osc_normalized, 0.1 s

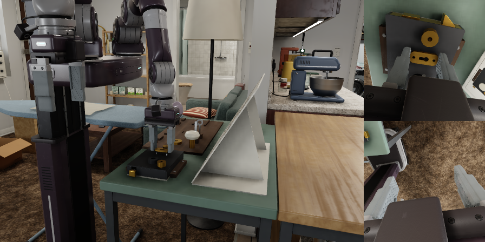R 189 -477 248, 1 1 -100, 0 -100 -1, 94. L 308 -179 57, 0 -1 -100, 99 -10 0, 45. Base. Camera 532 -983 352, -19 95 -25, 98 20 1

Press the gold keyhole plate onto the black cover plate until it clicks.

[0.000, 0.000, 0.000, 0.000, 0.000, 0.000, -1.00, 0.000, 0.000, 0.000, 0.000, 0.000, 0.000, 0.26, 0.000, 0.000, 0.000]
